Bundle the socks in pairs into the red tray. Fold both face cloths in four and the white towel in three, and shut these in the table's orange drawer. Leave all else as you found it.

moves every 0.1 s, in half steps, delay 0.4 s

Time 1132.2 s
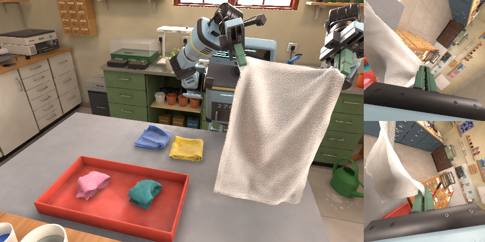C530 R542543397508547412473416452003e503569490 L601541384467551420521422441004e659567464

R509528549517494491500 L511526549513502493500e529496511
R512530553519494490500 L512528553515502493500
R510532553519494492500 L513530555517502491500
R510532551519494492500 L512532553517502491500
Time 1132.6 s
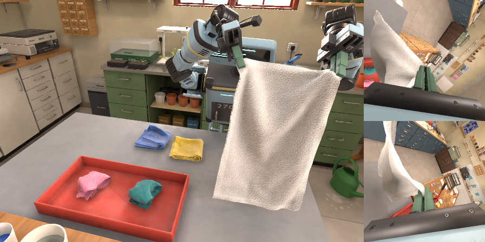C530 R543547403515551415471420447003e498572490 L602544389469555423517423438004e662568465

R509532549517494493500 L511532549517502493500
R511534547517494495500 L511532547515502493500
R511534545517494495500 L509534545515502493500
R508536543517494495500 L511536545517502491500
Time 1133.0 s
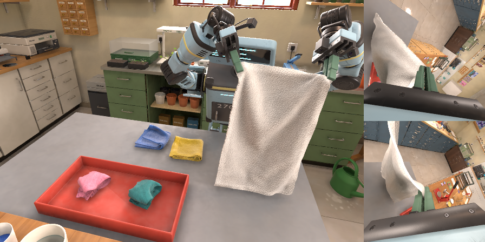C530 R545554415523561424468431435003e492576490 L605551402472566430512430429004e669568467

R508538543519494494500 L510538543517502491500
R509540545519494494500 L509540545517502493500
R509542545519494494500 L511542547517504493500
R511544547517494495500e475512507 L511542547517504493500
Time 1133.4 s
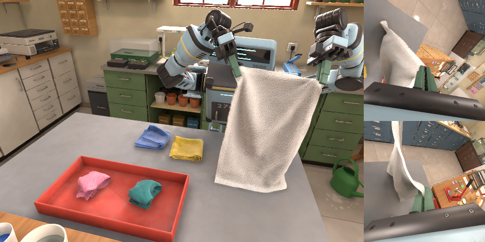C530 R547560424528568432468439427003e489579490 L607558410474573437508437423004e673570467

R511546547519494494500e470508512 L511544545519502492500
R509544547519496494500 L509546547519502492500
R509546545519494494500 L509546547519502492500
R511548545519494494500 L511546547519502492500
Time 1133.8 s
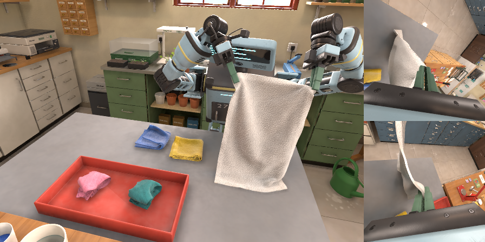C530 R549569434534575443469451418003e485584489 L609566420477581446503446416004e676572468

R511546547519494494500e482520503 L511546547519502492500
R509546547518496497500e474508513 L511546547517502493500
R509546547518496497500e478512510 L509544547517504495500
R509544547517494495500 L511544547519504494500
